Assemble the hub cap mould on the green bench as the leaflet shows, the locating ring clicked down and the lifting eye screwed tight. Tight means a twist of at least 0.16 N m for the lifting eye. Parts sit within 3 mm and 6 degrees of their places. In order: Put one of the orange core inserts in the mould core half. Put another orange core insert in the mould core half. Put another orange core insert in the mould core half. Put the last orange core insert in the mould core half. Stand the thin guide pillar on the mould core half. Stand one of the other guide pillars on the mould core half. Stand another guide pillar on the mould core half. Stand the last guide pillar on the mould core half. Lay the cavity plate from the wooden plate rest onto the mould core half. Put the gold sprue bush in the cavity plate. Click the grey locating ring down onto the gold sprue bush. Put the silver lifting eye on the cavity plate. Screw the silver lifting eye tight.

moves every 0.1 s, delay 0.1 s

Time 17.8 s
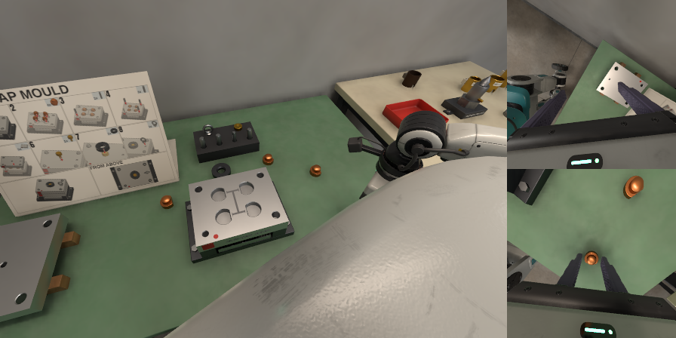C551 R571628316500600500565500576046e632545274 L393567244500600500417500556128e388506169 E466550

hold
R500500500500500500472
hold
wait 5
R498488501500497500500
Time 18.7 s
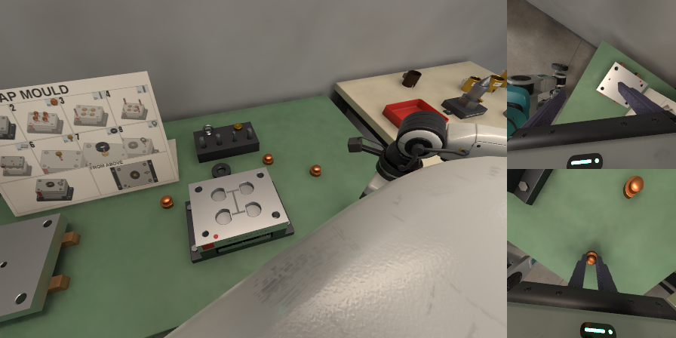C551 R571628316500600500565500576022e632545274 L393567244500600500417500556128e388506169 E466550

R494475503500493500500
R483468507500489500500e496500519
R472465511500486500500e490498537
R464468513500484500500e485490549
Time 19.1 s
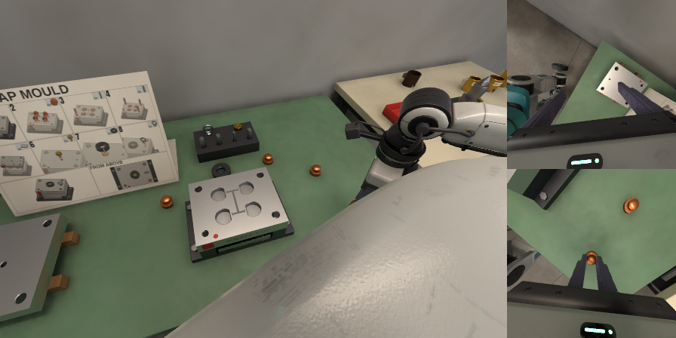C551 R566616318500600500555500584022e631544278 L393567244500600500417500556128e388506169 E466550

R458473512500482500500e480485554
R454479508500482500500
R452483506500483500500
R450488503500485501500
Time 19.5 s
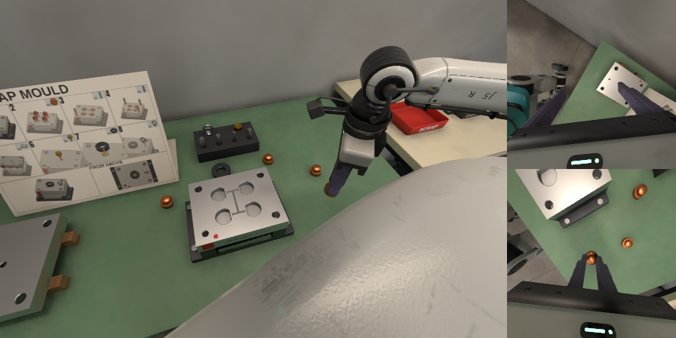C551 R547605322501600500530499595022e621538301 L393567244500600500417500556128e388506169 E466550

R449491502500486501500
R449493500500487501500
R449495498500487501500e449481534
R448497497500487501500e447482529
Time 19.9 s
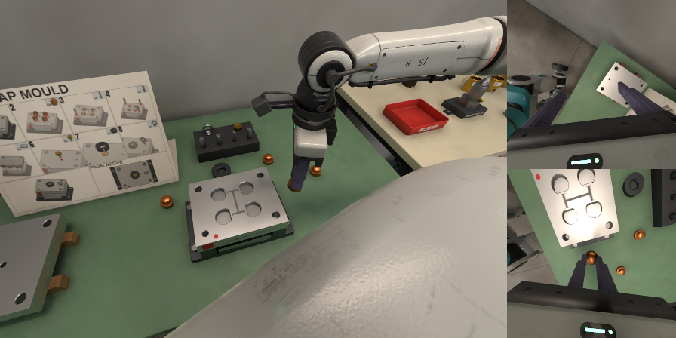C551 R525602322501600500509500600022e602529322 L393567244500600500417500556128e388506169 E466550

R448499497500487501500e446487524
R448500497500487501500e447491519
R449500497500486501500e447491513
R450500496500486501500e449495509
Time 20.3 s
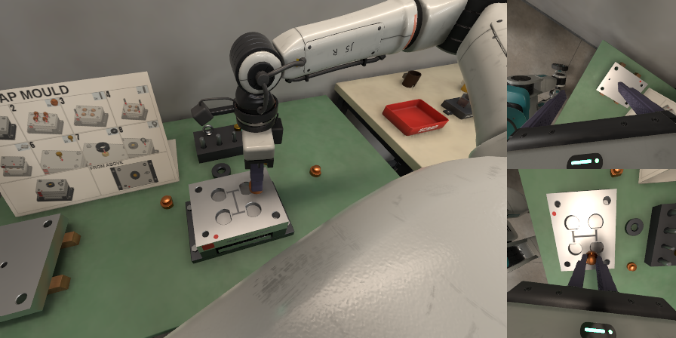C551 R502602321501600500489500599022e577523333 L393568244500600500417500556128e388506169 E466550

R454499497500487501500e453497505
R464499498500490501500e464499502
R476500499501493501500
R488500499
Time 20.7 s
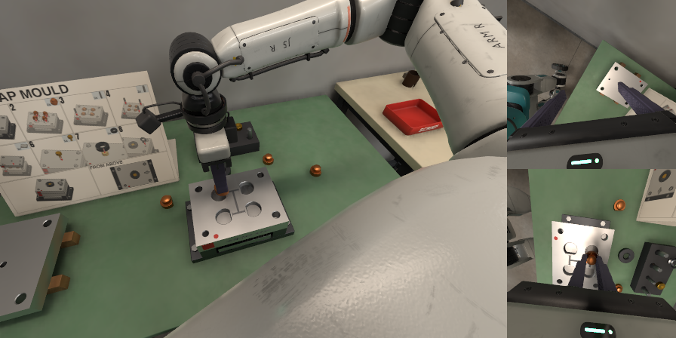C551 R484601319501600500472500596022e556520335 L393567244500600500417500556128e388506169 E466550

hold
hold
hold
hold
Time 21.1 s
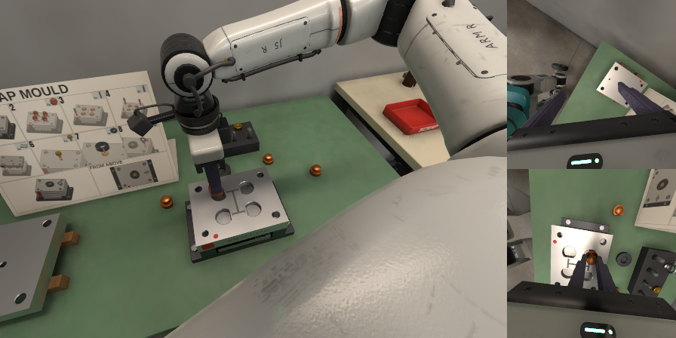C551 R482601319501600501470499595022e553520335 L393567244500600500417500556128e388506169 E466550

R502505499499500500500
R503509499499501500500
R502510499
R501510499
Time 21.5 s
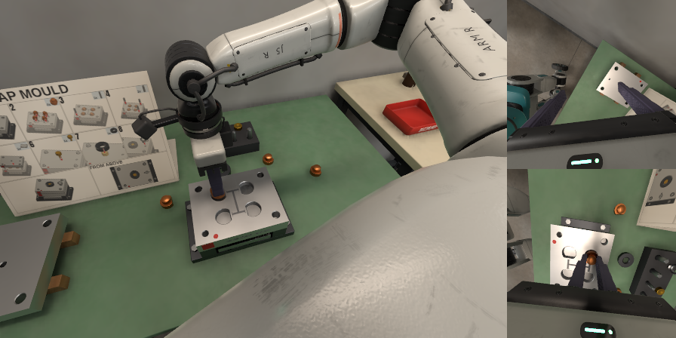C551 R482604319500600500471500596022e554522336 L393567244500600500417500556128e388506169 E466550

R500511499
R500511500
R500507500
R500502500
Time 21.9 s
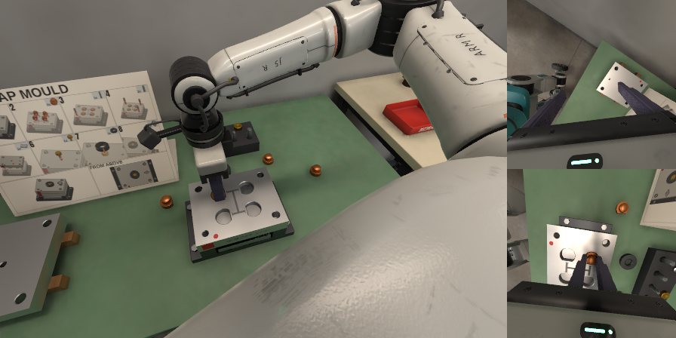C551 R483608319501600500471500596022e553524336 L393567244500600500417500556128e388506169 E466550

hold
hold
R500501500500500500524
R500500500
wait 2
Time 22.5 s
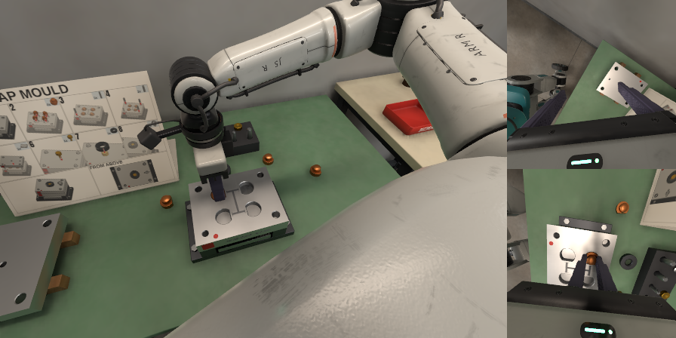C551 R483608319501600500471500596031e553524336 L393567244500600500417500556128e388506169 E466550

hold
hold
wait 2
R501491500500501500500
R503482502500504500500
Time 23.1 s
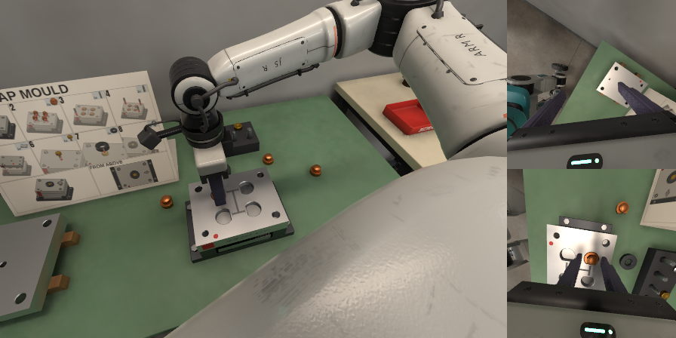C551 R483608319501600500471500596046e553524336 L393567244500600500417500556128e388506169 E466550

R514481508500511500500
R528487515500518500500
R538495519500518500500
R543501521500516500500e546502493
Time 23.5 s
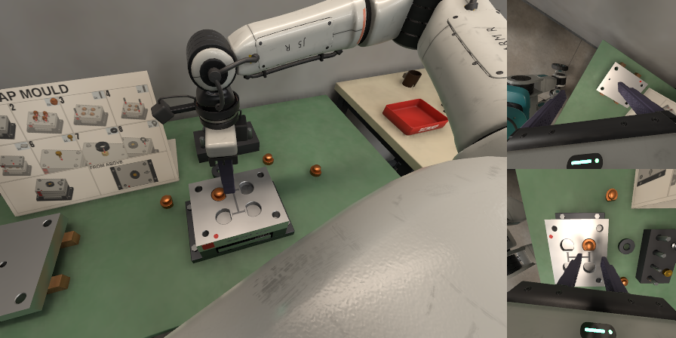C551 R491601323500600500490500600046e562522335 L393567244500600500417500556128e388506169 E466550

R545505522500516499500e547503490
R545506523500517499500
R545507523500517499500
R545507523500517499500
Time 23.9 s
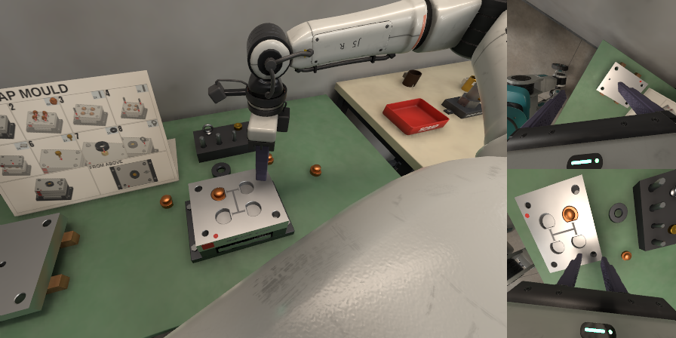C551 R511603333500600500516500599046e583524331 L393567244500600500417500556128e388506169 E466550

R544507522500517500500
R544506522500517500500
R545506522500517499500
R544507523501516499500
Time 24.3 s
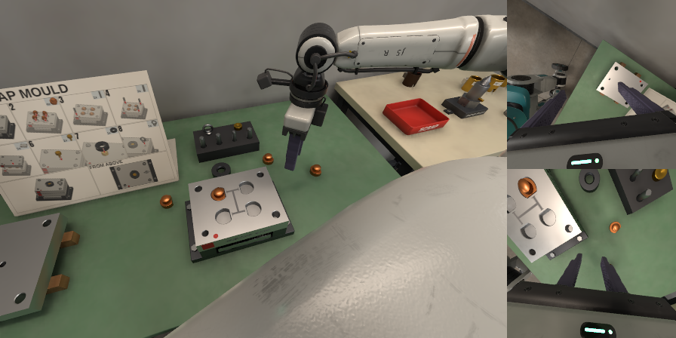C551 R531606343499600499541501591046e600529323 L393567244500600500417500556128e388506169 E466550

R542510522501516499500
R538513519500516499500
R526515513500514500500
R513514507500512500500
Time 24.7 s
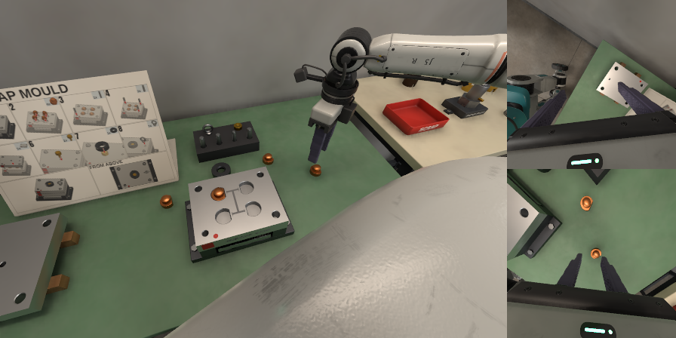C551 R548611352500600499562501579046e611534314 L393567244500600500417500556128e388506169 E466550

R505508503501507499500
hold
hold
hold
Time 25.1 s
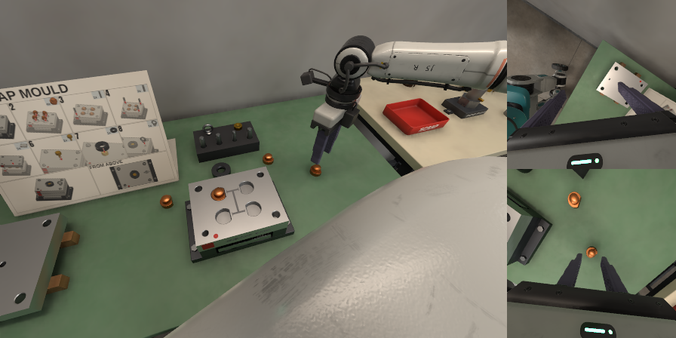C551 R550614354500600500568500573046e612534313 L393567244500600500417500556128e388506169 E466550

hold
R500510500
R501520500
R501523500e497499502
R500522500e496499504
